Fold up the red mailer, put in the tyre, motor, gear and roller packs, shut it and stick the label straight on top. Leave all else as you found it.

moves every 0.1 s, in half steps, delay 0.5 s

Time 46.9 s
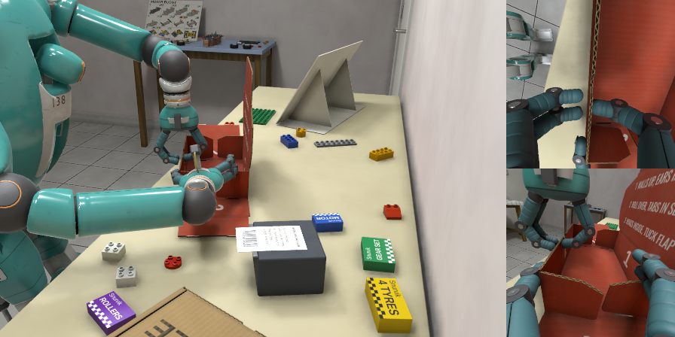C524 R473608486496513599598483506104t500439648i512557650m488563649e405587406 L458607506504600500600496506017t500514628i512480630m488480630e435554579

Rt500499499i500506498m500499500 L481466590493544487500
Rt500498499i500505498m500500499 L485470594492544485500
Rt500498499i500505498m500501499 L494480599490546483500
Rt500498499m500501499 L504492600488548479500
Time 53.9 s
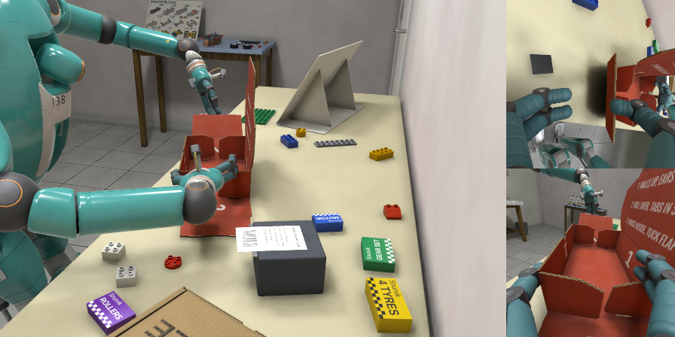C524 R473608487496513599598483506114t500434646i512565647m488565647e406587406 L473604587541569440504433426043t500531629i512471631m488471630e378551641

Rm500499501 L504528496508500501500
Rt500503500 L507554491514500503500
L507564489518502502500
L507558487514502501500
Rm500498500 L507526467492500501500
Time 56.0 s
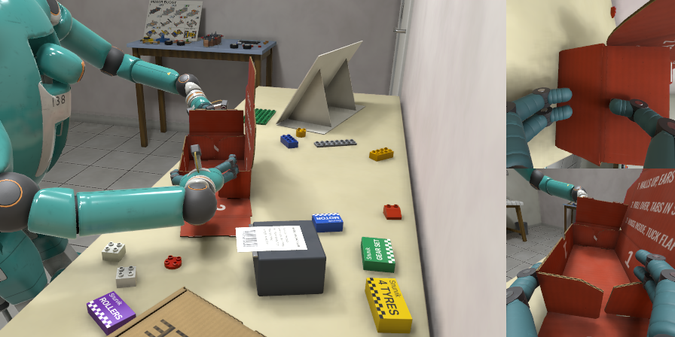C524 R473608487496514599598483506115t500433645i512565647m488565646e406587406 L476610545544547424503414449041t500529629i512471631m488471630e389569629

L491518491534494495500m500500501
Rt500503501 L491522491542492494500
L491526491555492491500e546518453
L493528493559492488500i500502499m500502499e555512444
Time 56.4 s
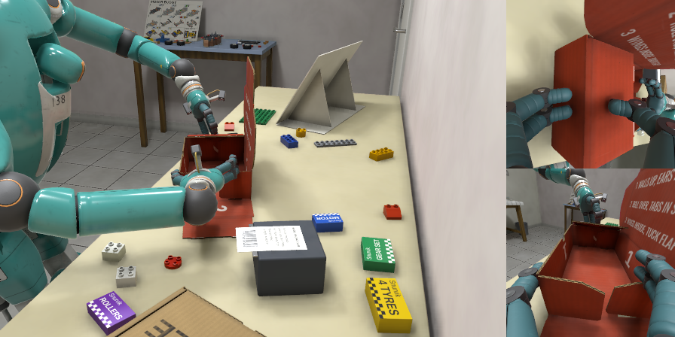C524 R473608487496513599598483506114t500434646i512565647m488566646e406587406 L476610540546568442503434425042t500530629i512471631m488470630e400560628

L496530496557494484500t500498499i500503499m500503499e551514441
Rt500503500m500497500 L496522500541496488500
hold
Rt500502500 Lt500496498i500503500m500504499
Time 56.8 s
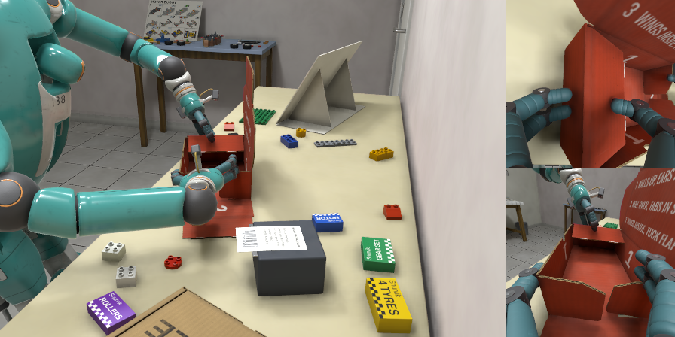C524 R473608487496514599598483506114t500434646i512565647m488566647e406587406 L474614538552579468504460408045t500532631i512471631m488470631e406563622

Rm500499500 L500504502i500503500
hold
Lt500498499i500501500m500501500
Rt500501501m500499500 Lt500499500
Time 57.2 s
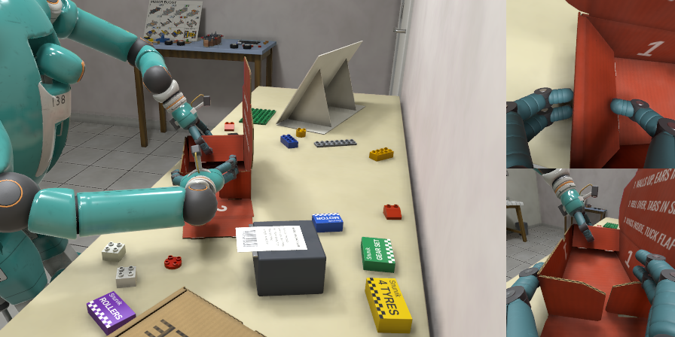C524 R473608487496513599598483506113t500435646i512565647m488564647e406587406 L473617538560580493505487401042t500532630i512473630m488472630e414565613

Rm500501500 L500504500502500500500t500495499i500503499m500504499
L500506502506498497500t500494499i500504499
L498506502506498497500t500493498i500505499m500505499
L498506502506498497500t500493498i500505499m500505499
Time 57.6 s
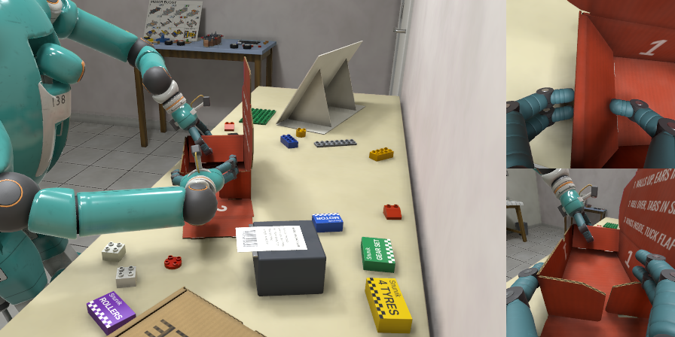C524 R473608487496513599598483506113t500434645i512565647m488564647e406587406 L473618538559580493505487401039t500531629i512475630m488473630e414565613

Rt500501500 L498508502506500495500t500494498i500506499m500505499
L498508502508500495500t500494499i500506499m500506499
L498508502508498497500t500494499i500506499m500506499
L498506500506498497500t500494498i500506498m500506499
L498508500506500497500t500494498i500507498m500506499
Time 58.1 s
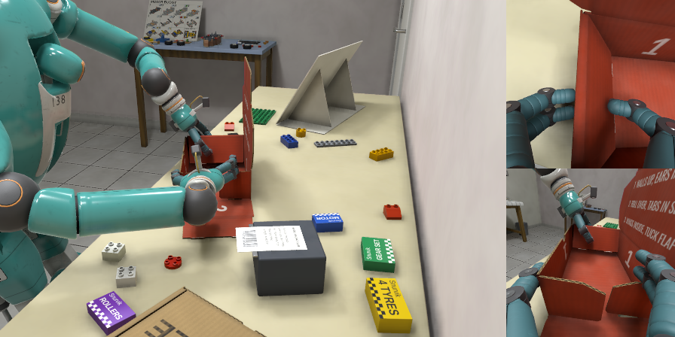C524 R473608487496513599598483506115t500434646i512565647m488565647e406587406 L473618539561579497506491401032t500526629i512477629m488476629e414566612

L498508500506500495500t500493498i500508498m500506499
L498508500506498495500t500493498i500508498m500507499e507498493
Rt500501500 L498510500506498497500t500493498i500508497m500507498e517484492
L498512500508500499500t500492498i500509497m500508498e523474492
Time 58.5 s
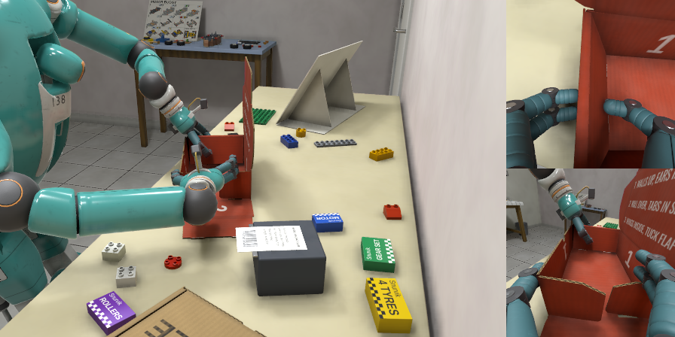C524 R473608487496514599598483506115t500434646i512565647m488565647e406587406 L473619540563578501507496400025t500522628i512481629m488480629e414567610

L496514502508500499500t500491497i500510496e525470492
Rm500500499 L496516504506498499500i500511496m500509497e519478492
Lt500490497i500512495
hold
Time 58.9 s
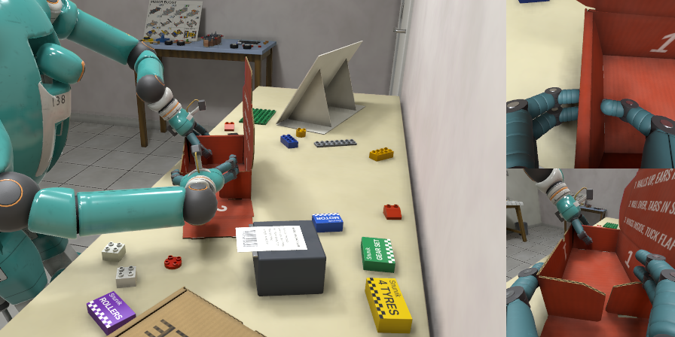C524 R473608487496513599598483506115t500434646i512565647m488565647e406587406 L473619540566575505507500400020t500520628i512483629m488483629e416566609

Lt500489496i500512494m500510496
hold
R496480498t500497500i500503500m500503501 Li500513493m500511495
R488436499m500504501e495480464
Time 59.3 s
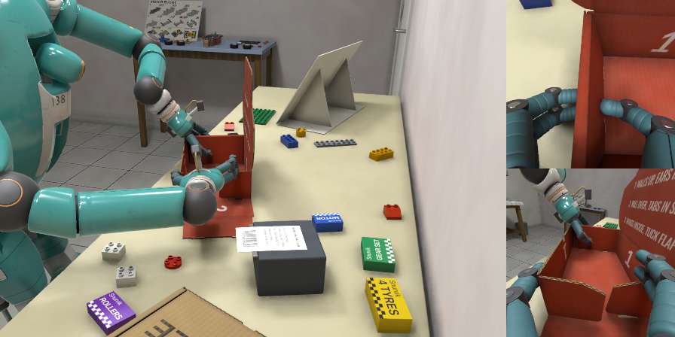C524 R473608487496513599598483506114t500434646i512565647m488565646e406587406 L473619540567574507508502400020t500520628i512483630m488483630e420561608

R490428499t500497500 Lt500487494i500512495
R494464501m500500501
Rm500499500
R502500500
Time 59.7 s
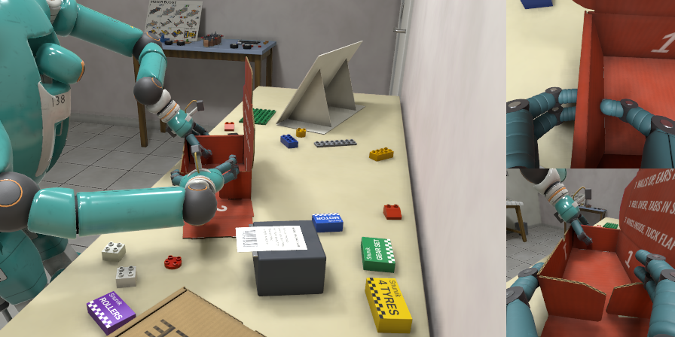C524 R473607486496514599598484506116t500434646i512566647m488567646e405587405 L473619540567574507508502400020t500520628i512483630m488483630e420561608

R502500500
hold
hold
R502500502
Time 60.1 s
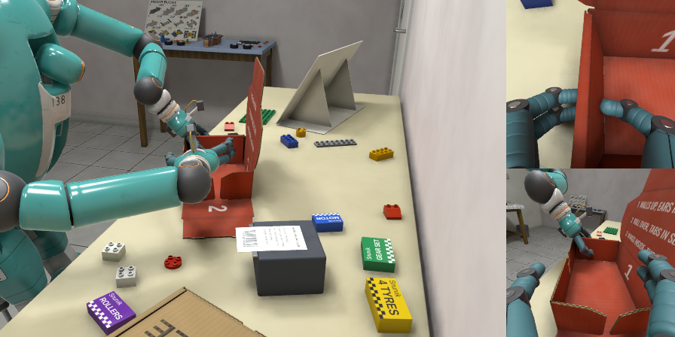C524 R471597486496514599599485506121t500431645i512568647m488569647e405584400 L473619540567574507508502400020t500520628i512483630m488483630e420561608

R502498502
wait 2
R502500502498502502500t500501500m500499500
R507494505487508511500t500509500i500492500m500491500
R509488511476516522500t500512500i500489500m500488500
R513482515471522529500t500511500i500489500m500488500
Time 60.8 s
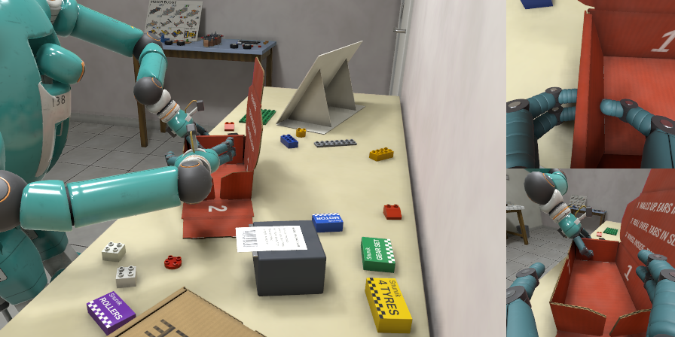C524 R471597487496514599599485506121t500431645i512568647m488568647e405584400 L473619540567574507508502400020t500520628i512483630m488483630e420561608

R513484515471524531500t500507500i500490500m500489500
R513484515471522531500t500504500i500490500m500488500
R514484517471522531500t500504500i500489500m500488499
R514484519471524531500t500505500i500490498m500488494
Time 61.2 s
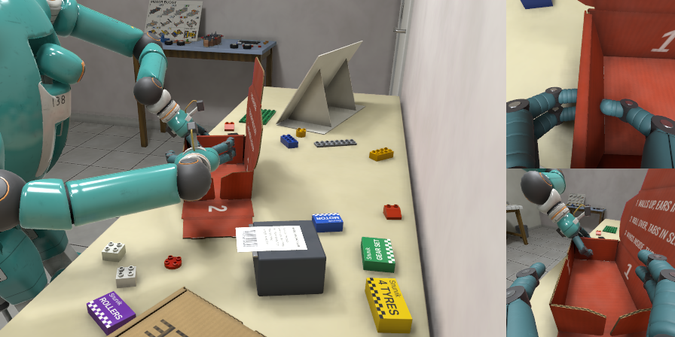C524 R472596487499520598600491503112t500435646i512564647m488564647e406580397 L473619540567574507508502400020t500520628i512483630m488483630e420561608

R514488519471526529500t500508499i500489493m500488488
R514490523473528529500t500509499i500488488m500487485
R513492527473530529500t500509496i500488485m500490489
R511496531474532527500t500509493i500491490m500496495
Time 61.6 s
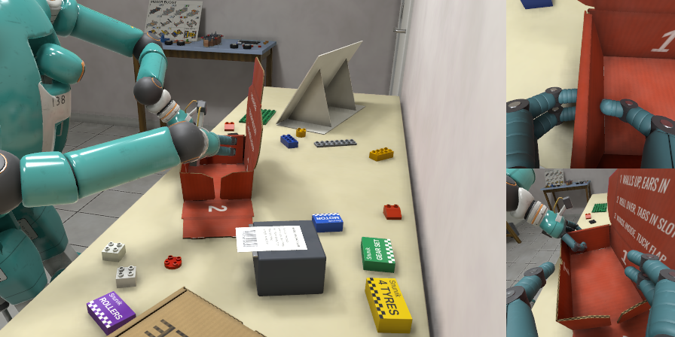C524 R475593491509544589598514483087t500445646i512550647m488547647e413566391 L473619540567574507508502400020t500520628i512483630m488483630e420561608

R511500533476534522500t500509490i500497495m500498499
R512506537478538520500t500512488i500502500m500499499
R512508541480542518500t500510497i500498498m500496498e545478552
R510512545481544514500t500497502i500498499m500500499
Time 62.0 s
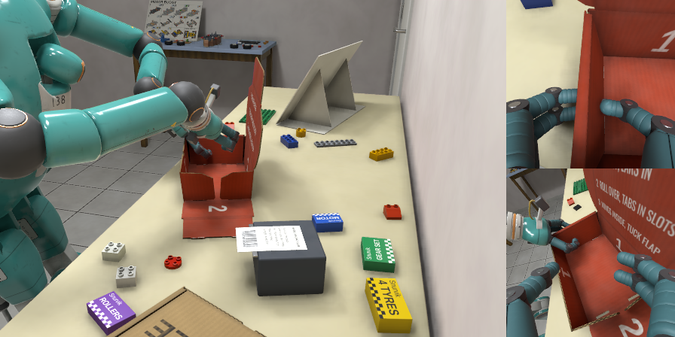C524 R478591495514562577589527463064t500453645i512536639m488533634e423553393 L473619540567574507508502400020t500519628i512483630m488483630e420561608

R511514547483544512500t500498499
R509516547483544510500t500500495m500502501
R511516547481544510500t500504494m500501501
R511516551481544510500t500503498i500497499m500497499
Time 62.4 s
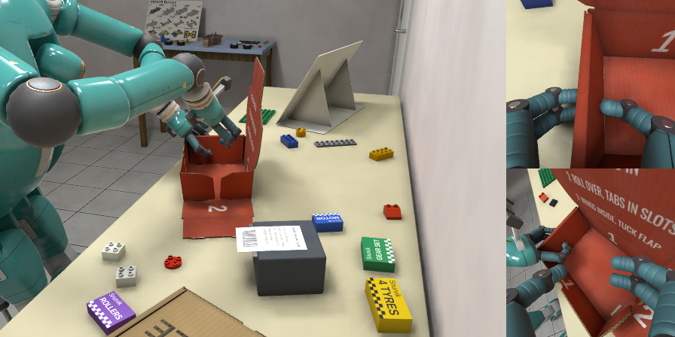C524 R480592502521577561571531437047t500466633i512532632m488529631e433547403 L473619540567574507508502400019t500519628i512483630m488483630e420561608

R511520555483544510500t500508498i500493498m500492498
R510526561485540510500t500499500i500499500m500499500
R511532567487534509500t500500499i500502501m500502501e513500611
R509538571490520505500e504502600
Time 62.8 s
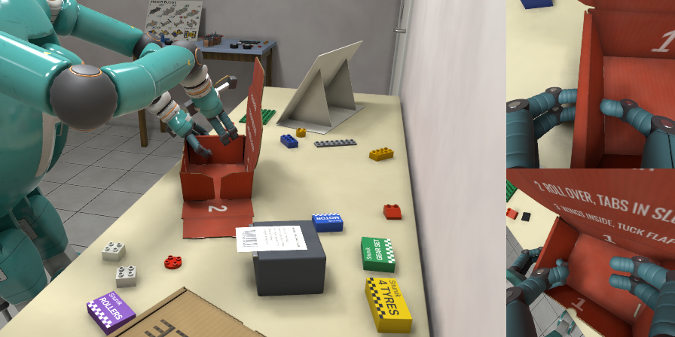C524 R483595512531587538540524412045t500467631i512529630m488530630e441547419 L473619541567574507508502400019t500519628i512483630m488483630e420561608

R507536568496508500500i500503501m500503501
R504526540
R503508512m500501500 Li500513494
R502502500
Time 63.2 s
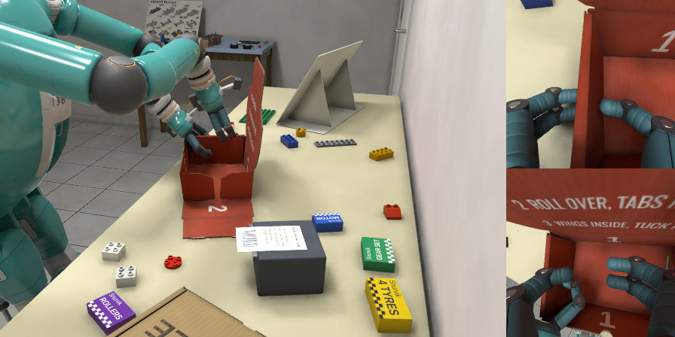C524 R485600523533592520514516402038t500471630i512526629m488526630e446548442 L473619541567574507508502400019t500519628i512483630m488483630e420561608

hold
hold
hold
hold
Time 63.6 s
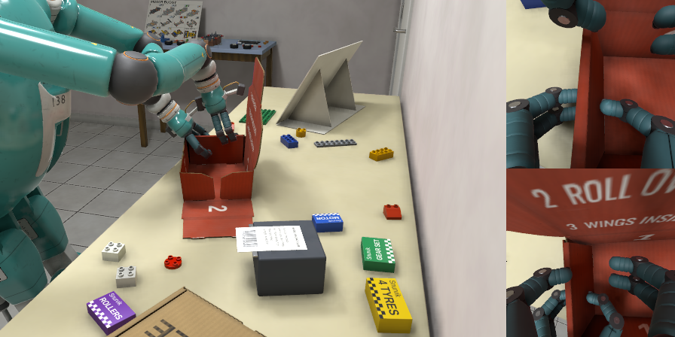C524 R486606534533593515507513401042t500470629i512529631m488529631e445549454 L473619541567574507508502400019t500519628i512483630m488483629e420561608

hold
hold
hold
hold
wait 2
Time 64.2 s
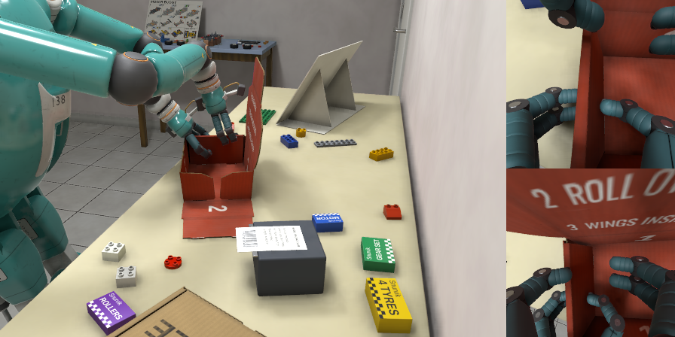C524 R486606534533593515508513401043t500470629i512529631m488529631e445549453 L473619541567574507508502400019t500519628i512483630m488483629e420561608

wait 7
L498510504
L498506504
R500500502 L498502504
L498500504
L498498502
hold
hold
hold
hold
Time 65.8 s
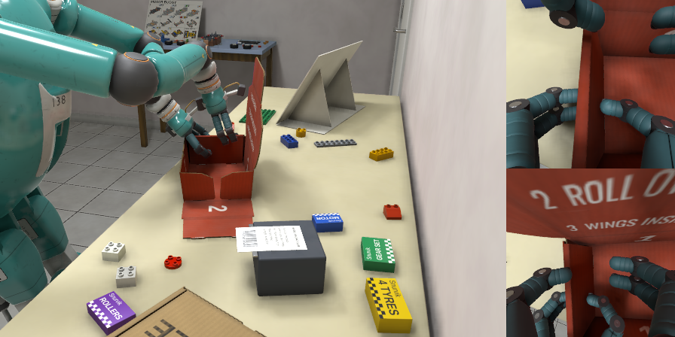C524 R486606534534593515508513401043t500470629i512529631m488529631e446549454 L472619541566575507508503400019t500520628i512484630m488484630e420560609

hold
L500504500502500500500
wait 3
L498502500490500501500
L498502500478500502500
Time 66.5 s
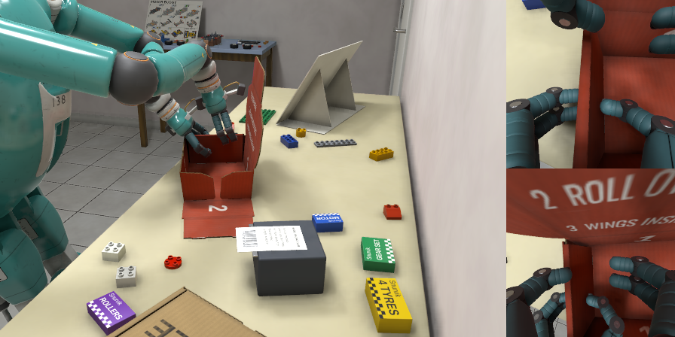C524 R486606534534593515508513401043t500470629i512529631m488529631e445549454 L472619541566574507508503400019t500520628i512484630m488484630e420560609

L500500502474500503500t500485492i500514493m500512495
L502498500476500502500
L500498500480500500500t500488494i500509496m500509497
L500500500482500500500t500489494m500508497
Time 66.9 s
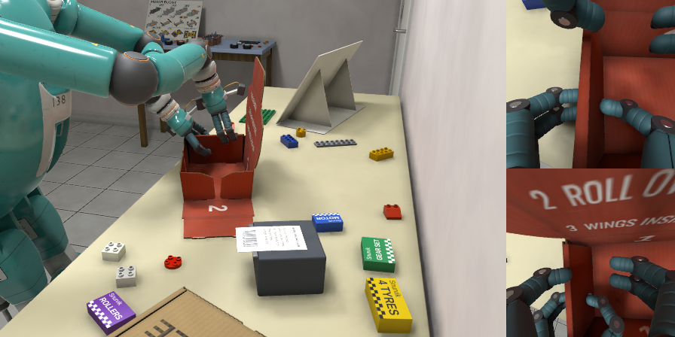C524 R486606534533593515508513401043t500470629i512529631m488529631e445549454 L472619541566575505508500400018t500519628i512484630m488484630e419560610

L500500500488500499500t500487493i500509496m500509497
Lt500486491i500510495m500510495
Lt500485490i500511494m500511495
Lt500484490i500512494m500513495
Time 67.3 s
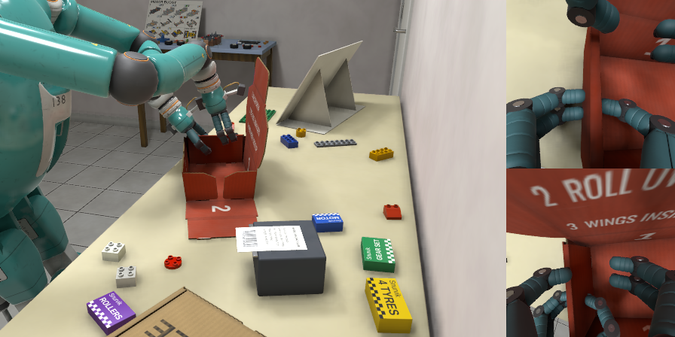C524 R486606534533593515508513401043t500470629i512529631m488529631e445549454 L472619541565575492508483402015t500518629i512487629m488486629e414560616

hold
hold
hold
hold
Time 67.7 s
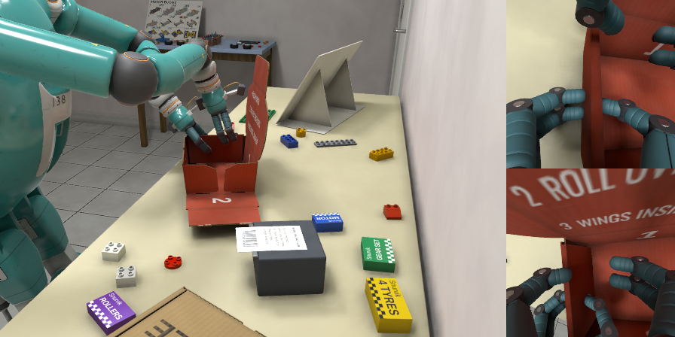C524 R486606534533593515508513401043t500470629i512529631m488529631e445549454 L472619541566575488508478403014t500517629i512487630m488486630e413560618

hold
hold
L500500500508500501500
L500500500516500500500
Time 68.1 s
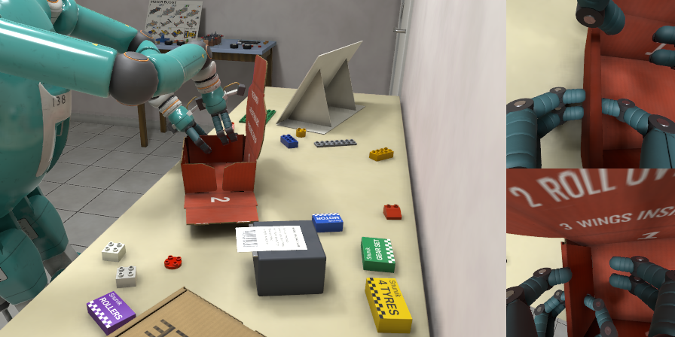C524 R486606534533593515508513401043t500470629i512529631m488529631e445549454 L472619541566575488508478403013t500517629i512487630m488486631e413560618

L500500498520500500500
L500500500520500498500
L498502500520500496500
L498504500520500496500t500486491i500511494m500511494
Lt500485490i500512493m500512493
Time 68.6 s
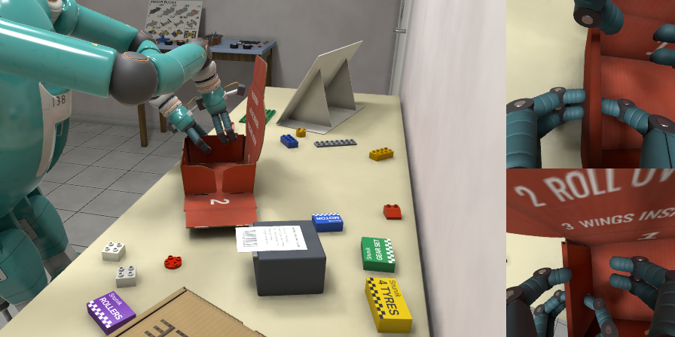C524 R486606534533593515508513401043t500470629i512529631m488529631e445549454 L472619541565575493508484402013t500517629i512487630m488486631e414560616

hold
Li500513492
hold
Lt500489493i500510495m500509495
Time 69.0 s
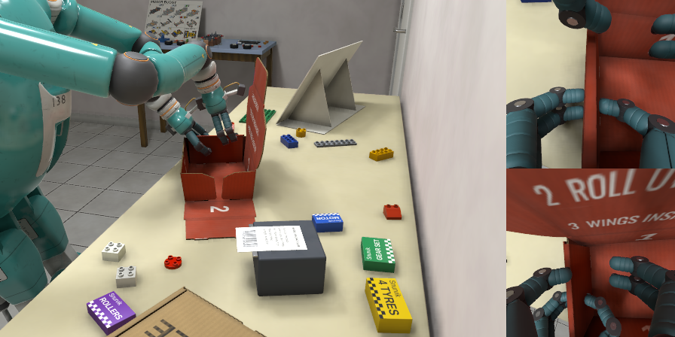C524 R486606534533593515508513401043t500470629i512529631m488529631e445549454 L472619541567574504508499400013t500516629i512486631m488486631e418561610

Lt500496498i500504499m500503499
Lt500501500i500499500m500499500
Lt500502500i500498500m500498500
Lt500503500i500496500m500496500
L500502500t500504500i500495500m500495500
Lt500505501i500495500m500495500
Li500497499
Lt500503500
Lt500501500
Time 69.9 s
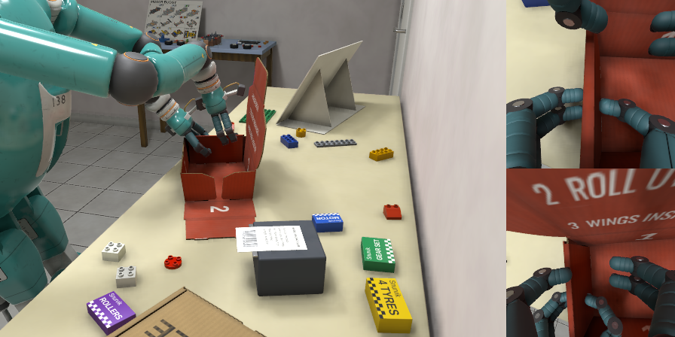C524 R486606534533593515508513401043t500470629i512529631m488529631e445549454 L472619541567574505508499400018t500519629i512484631m488484631e419561610

L500502500502500500500
L500508500t500499500e506498495
L500516500504500500500e507498491
L500520500504500502500t500498500e511496489
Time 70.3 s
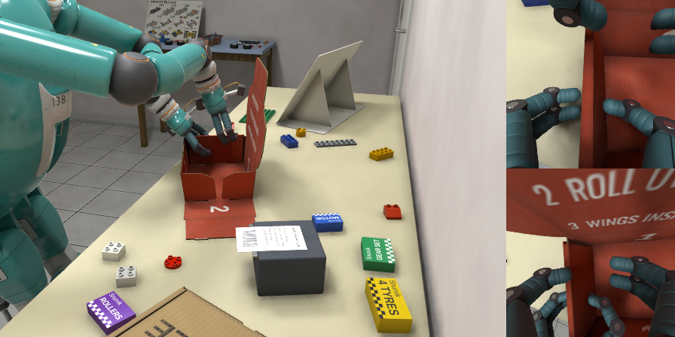C524 R486606534533593515508513401043t500470629i512529631m488529631e445549454 L472619541567574505508500400027t500524630i512480631m488480631e419561610

L500518500504500502500t500497500e513492489
L500514502e509494493
Le502498496
Lt500498499
